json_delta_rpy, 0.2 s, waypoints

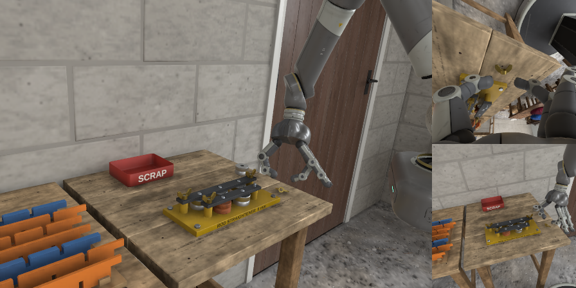R 427 -97 41, -3 35 -94, -100 5 6, 39, tips 0 -33 158, 30 122 159, 0 30 160, -30 124 157. Base. Camera 271 875 436, 34 -89 -30, -92 -38 7

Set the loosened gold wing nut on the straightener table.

{"arm": {"position": {"x": -0.1, "y": -0.5, "z": -2.8}, "rotation": {"roll": -0.1, "pitch": -0.2, "yaw": 0.3}, "thumb": {"thumb_x": 0.0, "thumb_y": -0.3, "thumb_z": -0.3}, "index": {"index_x": 0.0, "index_y": 3.9, "index_z": -3.9}, "middle": {"middle_x": 0.0, "middle_y": 0.1, "middle_z": -0.1}, "ring": {"ring_x": 0.0, "ring_y": -0.3, "ring_z": 0.2}}}
